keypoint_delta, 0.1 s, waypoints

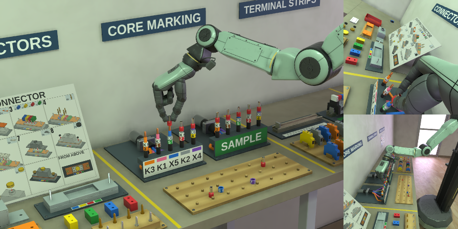R -26 636 1597, -3 100 -7, -100 -4 -7, 0, tips 19 44 148, 22 67 150, 8 53 76, -14 51 67. Base. Camera 804, -1 37 93, 100 3 0

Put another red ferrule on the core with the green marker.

R502524501501499499492498498t501509498i501492497m500499500r500500501 B500500500
